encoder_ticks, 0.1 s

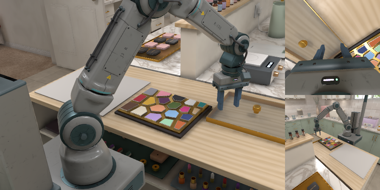R joints 37 29 9 99 -6 53 -77, 505 -256 76, 0 0 -100, -79 62 1, 53. Torso joints 478. Camera -381 -544 609, 71 53 -47, 57 -82 -5
2470,2377,2156,3177,1984,2647,1170,53,478

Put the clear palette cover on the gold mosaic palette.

2448,2451,2117,3045,1998,2694,1281,50,478
